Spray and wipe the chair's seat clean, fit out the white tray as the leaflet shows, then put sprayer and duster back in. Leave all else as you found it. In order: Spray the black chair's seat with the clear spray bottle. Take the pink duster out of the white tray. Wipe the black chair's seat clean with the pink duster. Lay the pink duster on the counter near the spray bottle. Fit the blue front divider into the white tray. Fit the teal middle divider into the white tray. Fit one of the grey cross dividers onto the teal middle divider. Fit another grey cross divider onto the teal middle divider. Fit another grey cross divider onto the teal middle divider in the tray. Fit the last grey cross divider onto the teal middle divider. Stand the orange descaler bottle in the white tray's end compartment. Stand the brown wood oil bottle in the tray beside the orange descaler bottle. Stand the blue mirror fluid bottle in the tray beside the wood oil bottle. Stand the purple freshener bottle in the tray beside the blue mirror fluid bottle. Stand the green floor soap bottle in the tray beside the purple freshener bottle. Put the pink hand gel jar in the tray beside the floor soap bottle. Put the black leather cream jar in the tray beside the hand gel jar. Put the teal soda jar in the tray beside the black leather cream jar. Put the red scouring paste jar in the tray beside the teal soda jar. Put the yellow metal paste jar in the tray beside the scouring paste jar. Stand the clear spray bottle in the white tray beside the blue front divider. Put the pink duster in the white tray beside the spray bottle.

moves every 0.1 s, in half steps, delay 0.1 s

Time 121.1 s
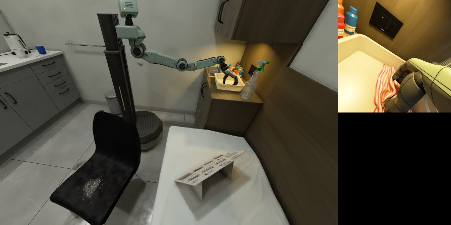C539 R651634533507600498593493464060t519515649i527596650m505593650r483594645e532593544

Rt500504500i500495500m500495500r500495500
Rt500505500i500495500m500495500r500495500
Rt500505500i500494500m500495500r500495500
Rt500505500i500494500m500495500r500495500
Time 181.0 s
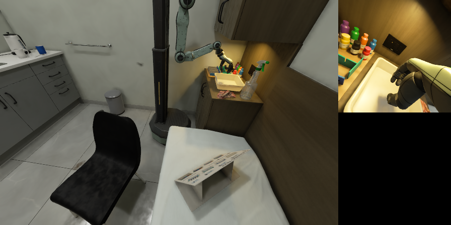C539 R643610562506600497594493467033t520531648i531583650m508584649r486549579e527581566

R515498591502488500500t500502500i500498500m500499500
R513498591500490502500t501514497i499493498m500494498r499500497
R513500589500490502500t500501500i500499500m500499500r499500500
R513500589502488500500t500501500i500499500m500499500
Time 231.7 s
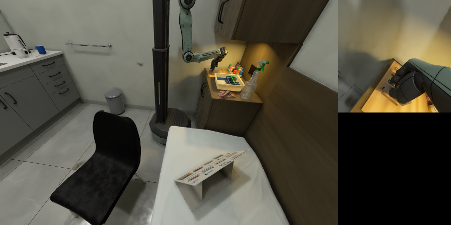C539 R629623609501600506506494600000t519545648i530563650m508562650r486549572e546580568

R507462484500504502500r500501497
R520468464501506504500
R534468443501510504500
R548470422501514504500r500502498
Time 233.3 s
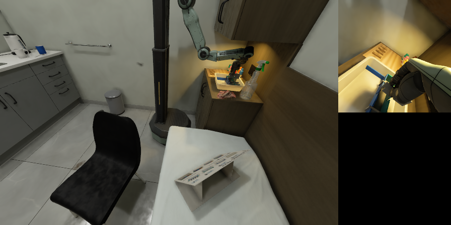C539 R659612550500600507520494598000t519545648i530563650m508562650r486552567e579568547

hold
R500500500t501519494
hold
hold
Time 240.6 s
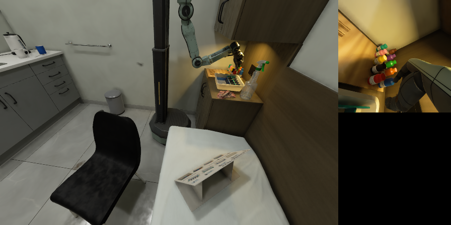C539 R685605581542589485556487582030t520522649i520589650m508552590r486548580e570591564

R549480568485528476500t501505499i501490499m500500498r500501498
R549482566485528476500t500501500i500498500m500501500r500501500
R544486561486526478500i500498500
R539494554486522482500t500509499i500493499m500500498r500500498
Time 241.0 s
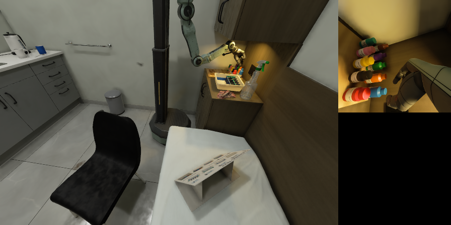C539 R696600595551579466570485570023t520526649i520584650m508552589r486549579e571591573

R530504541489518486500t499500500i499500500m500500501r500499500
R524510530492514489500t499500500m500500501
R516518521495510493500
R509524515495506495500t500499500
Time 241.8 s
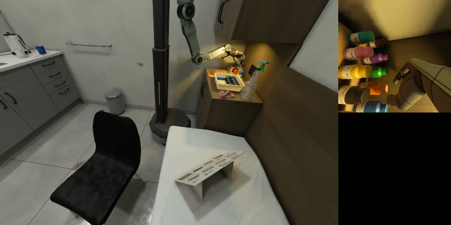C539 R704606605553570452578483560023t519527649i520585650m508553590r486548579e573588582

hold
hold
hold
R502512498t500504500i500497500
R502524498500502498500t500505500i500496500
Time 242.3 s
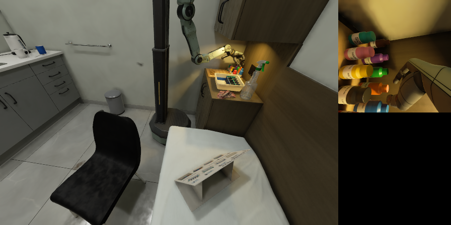C539 R704607605553570452578483561023t519527649i520585650m508553590r486548579e573589582

R502528500t500505500i500496500
R500524502500500500500t500504500i500495500
R500518500t500504500i500495500
R500510498t500504500i501495500
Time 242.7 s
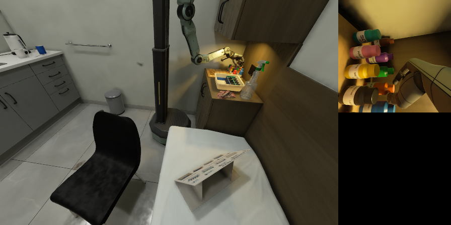C539 R704612604553569451578483560014t519533649i520580650m508553589r486548579e572589582

Rt500504500i501495500
R500500500t500504500i501495500
Rt500504500i499500500
Rt500504499i500495499m500500499
Rt501509497i501490497m500500496r500501497
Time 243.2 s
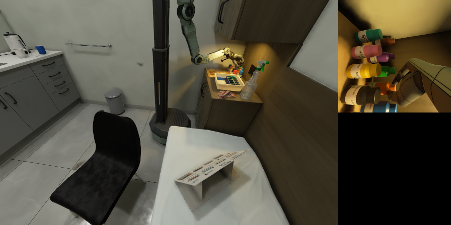C539 R704613604553569451578483560008t519537649i521576650m508553590r486548579e572589581

Rt502514496i503484495r500500496
Rm500500496
Rt501515496i502485495m500500496r500500497
R500496500m500500496r500500497
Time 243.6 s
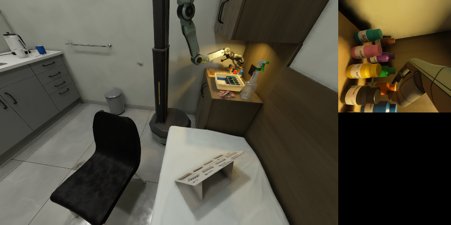C539 R704613604553569451578483560007t520538648i522574650m508553585r486548576e572589581

R500476500m500500496r500500497
R498450500m500500496r500501497
R493430497r500501497
R487422494502502500500m500500497r500501497
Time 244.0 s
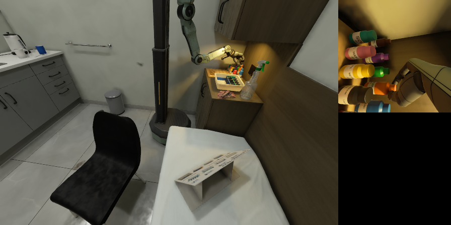C539 R704606604553569451578482560007t519538649i521574650m508553580r486549572e573589582

R478430490504506497500m500500497r500501497
R468444484504508497500
R461458475504512499500m500501498r500501498
R455468468504516499500
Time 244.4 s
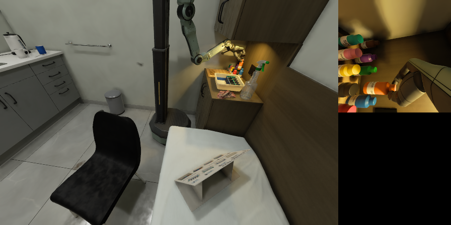C539 R698592601552570451580480556007t519538649i521574650m508553577r486550568e572589582

R448482453502520498500
R445496437500522500500
R445508423498522502500
R447516412496522503500
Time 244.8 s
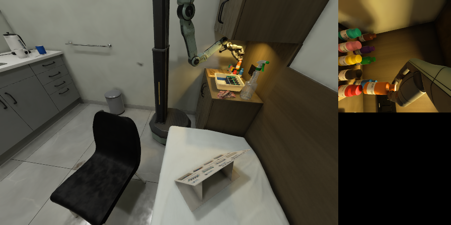C539 R686589590545571446587478544007t519538649i521574650m508554576r486551567e565592579

R453522409496518503500
R460526416494512503500
R469526434494508503500
R479524453496506503500
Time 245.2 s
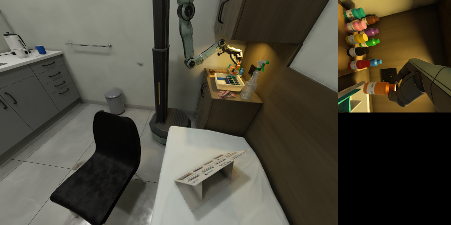C539 R676594571537570439592481535007t519538649i521574650m508554576r486551567e555596573

R489528476
R497530493
R500520498
hold
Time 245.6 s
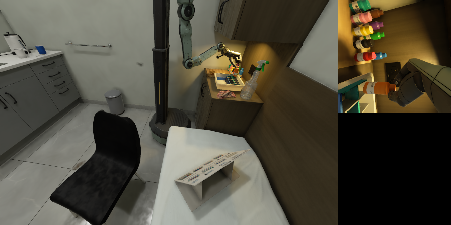C539 R674600566536570438593482533007t519538649i521574650m508554576r486551567e550597571

R500500500
hold
hold
R500500500499500504500
R502504500499500506500
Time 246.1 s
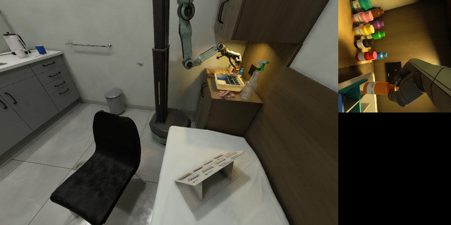C539 R674600566536570438593482533007t519538649i521574650m508554576r486551567e549597570

R502520500
R500538498
R498546498
R498544500
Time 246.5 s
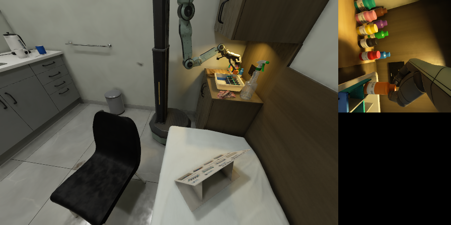C539 R674605566533570437593485533007t519538649i521574650m508554576r486551567e549597570

R500540502
R500532500
R500518500
hold
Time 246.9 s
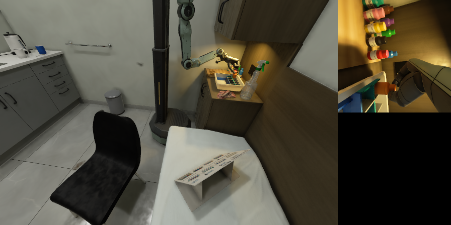C539 R674614566533570437593485533007t519538649i521574650m508554576r486551567e546597570

R498500500
hold
Rt502512497i502489497r500501500
Rt501504499i501496499
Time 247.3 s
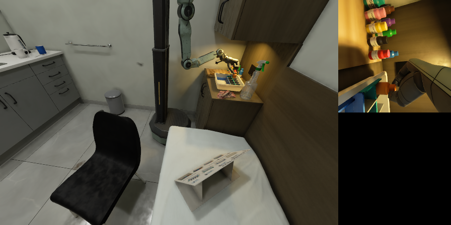C539 R674614566534570437593485533007t519538649i521574650m508554576r486551567e546597570

R498500498t500499500i500501500r500499500
Rr500499500
Rt500499500
Rt500499500i500501500
R500496500t500497500i499503500
R500472500t500494500i499506500m500499503r500499503
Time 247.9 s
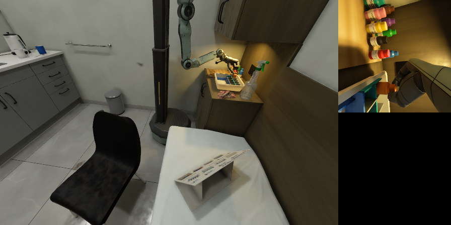C539 R674614566534570437593485533011t519536649i521576650m508554576r486550567e546598570

R500448502m500498505r500499506
R503442506498496500500m500499509r500498508
R504452511498492502500m500501506r500499507
R507464527496482503500m500500504r500500506
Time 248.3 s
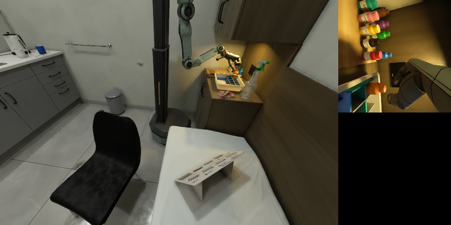C539 R674604567535570438592485535018t519530649i520582650m508552583r486548574e548597570

R512472543494470503500m500500503
R517478556493458503500m500500503
R518484566491450504500m500500503r500500501
R519490572491446504500m500500503
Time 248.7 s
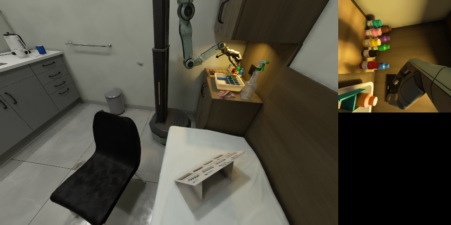C539 R677598577548568445581490558019t519530649i520582650m508553587r486549579e551597571

R522494573491446504500
R523496571490446502500
R523498571490444502500
R523500571490444500500
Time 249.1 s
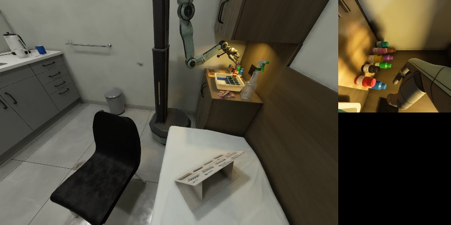C539 R683597594566565462551498586019t519530649i520582650m508552589r486549579e557595572

R523502569491446498500
R525504569491446498500
R527504570491444498500
R527506570491444496500
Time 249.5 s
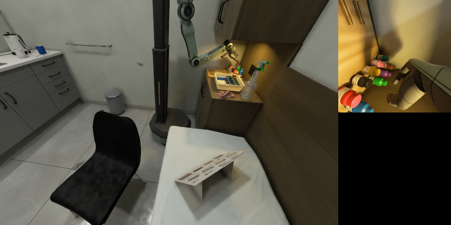C539 R689597610578562487512505599019t519530649i520582650m508552589r486549579e566593573

R527508570493446495500
R530508572493446495500
R534510571493446493500
R535514567495448493500
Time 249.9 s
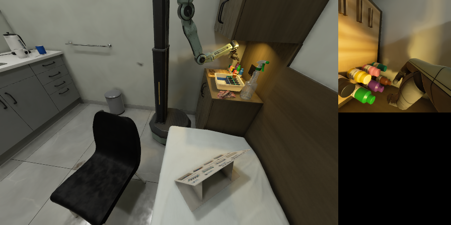C539 R695598627580558516472513595019t519530649i520582650m508552589r486549579e579586575

R534518563497454494500
R537524554497466496500
R536528542497476496500
R532532531
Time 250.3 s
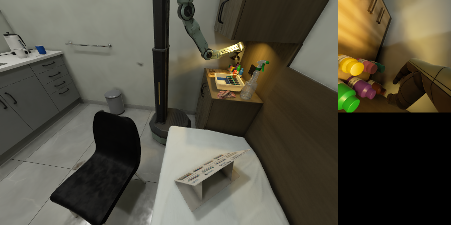C539 R703602641574555538446517582019t519530649i520582650m508552589r486549579e595576579

R528532521500496500500
R518522511
hold
R500502498
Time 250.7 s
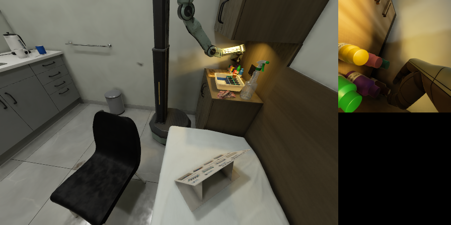C539 R709608645573555540442518580019t519530649i520582650m508552589r486549579e602569582

hold
hold
R500502500
hold
R500502502
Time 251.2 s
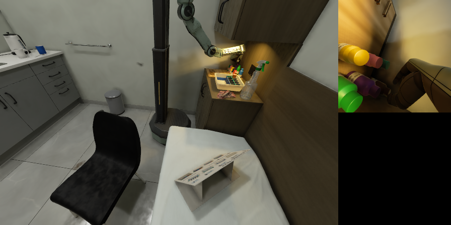C539 R708608645573555540443518580019t519530649i520582650m508552589r486549579e602569582

hold
R500500500
hold
hold
R509508504503500504500
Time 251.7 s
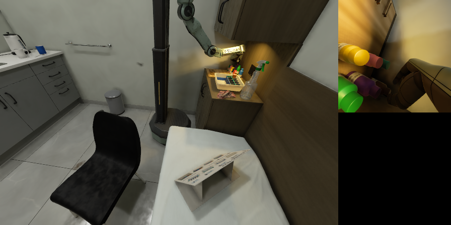C539 R708608645573555540443518580019t519530649i520582650m508552589r486549579e602569582

R518516511507502505500
R523518512507502505500
R520520510507502505500
R518514509507502505500
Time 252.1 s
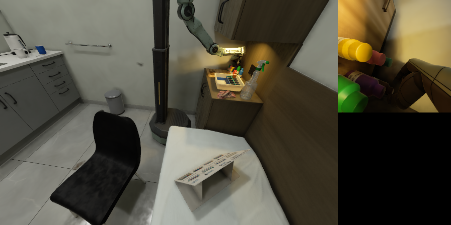C539 R712612648572556542443512581019t519530649i520582650m508552589r486549579e607564583

R514512508
R507506505502500502500
hold
hold
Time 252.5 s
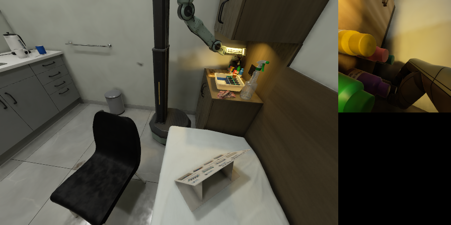C539 R715614649571556543443508582019t519530649i520582650m508552589r486549579e612558583

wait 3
R500498500
hold
R500498498
hold
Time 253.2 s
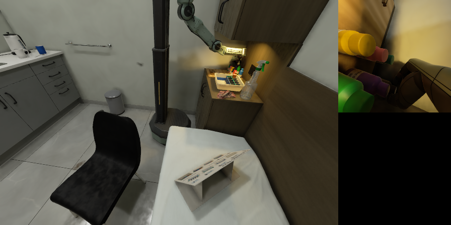C539 R715614649571556543443509582019t519530649i520582650m508552589r486549579e612558583

hold
hold
R500502502t500504500i500496500
Rt501505500i501495500
Ri501495500
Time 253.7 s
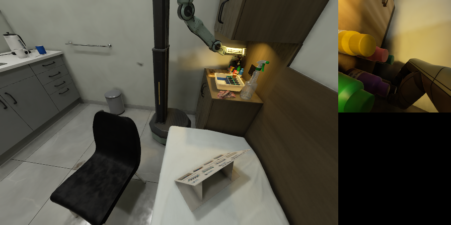C539 R715614649571556543443509582018t519530649i520582650m508552589r486549579e612558583

Rt500504500i500495500
Rt500504500i500495500
Rt500504500i500495500
Rt500504500i500497500
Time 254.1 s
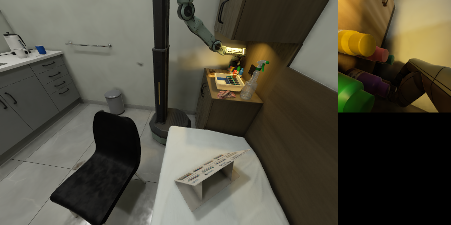C539 R715614649571556543443509582009t520536649i521575650m508552589r486549579e612558583

Rt500503499i501496499
Rt501509497i502490497m500500497r500500497
Rt501514496i502485495m500500496
Rt501515496r500500496
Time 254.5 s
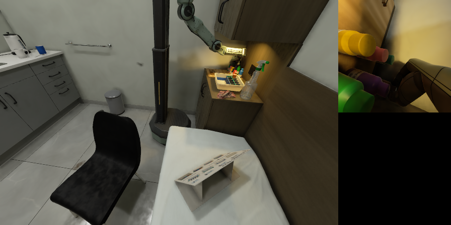C539 R715614649571556543443509582007t520537649i521573650m508552589r486549579e612558583

Ri502485495m500500496r500500497
Rt502515496m500500496r500500497
Rm500500496r500500497
Rm500500496r500501497
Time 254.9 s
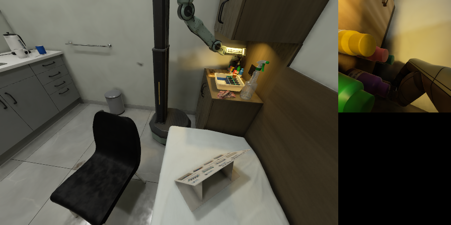C539 R715614649571556543443509582005t519538648i521572650m508553583r486549574e612558583

hold
Rm500500496r500501497
hold
Rm500501497r500501497
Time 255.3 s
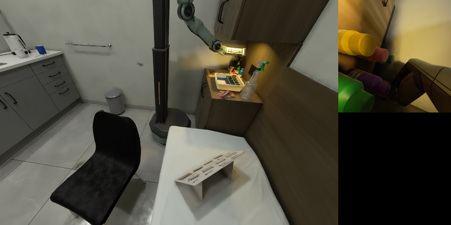C539 R715614649571556543443509582005t519538648i521573650m508553579r486550571e612558583

R500498500
R495484497
R488466492r500501499
R482450489502502498500
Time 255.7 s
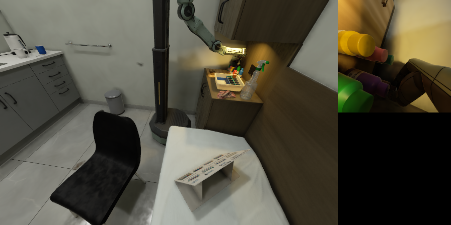C539 R714613649571556543443508582006t519538648i521573650m508554576r486551568e611559583

R481440487504504499500
R482434481508510500500
R484428479514516499500
R483430473518520497500
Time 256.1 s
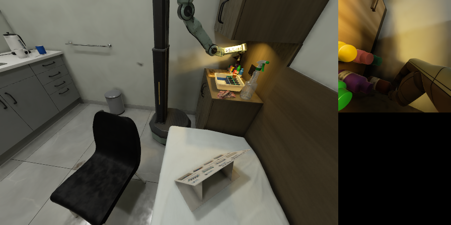C539 R710600646573555542447506584006t519538648i521573650m508554576r486552567e604568581

R481434463519526494500
R479440455519532492500
R478446445518538488500
R474452438516542487500t503515496
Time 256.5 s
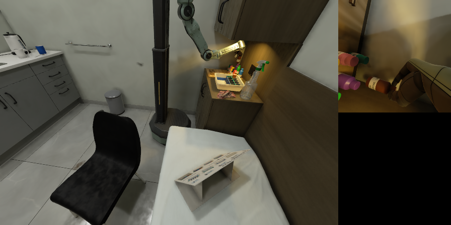C539 R707585637582547533464496593006t519538648i521573650m508554576r486552567e592578577

R473462432514544485500
R472468428509546484500
R472476426505548485500
R474480424504548487500
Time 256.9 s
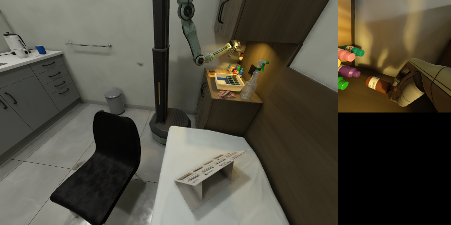C539 R701576622593536509495488599006t519538649i521573650m508554576r486552567e574589573

R474486426500546490500
R474490427496544491500
R475494429495542493500
R475498431495542495500
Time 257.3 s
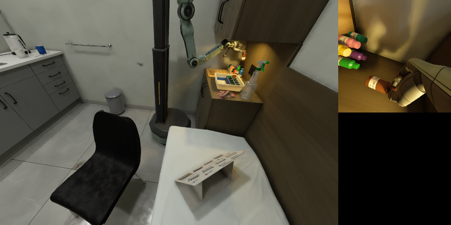C539 R695572604593529477528486595006t520538649i521573650m508554576r486552567e560594572

R475502431496542499500
R475506433494542501500
R477506431494542503500
R475512429495546507500
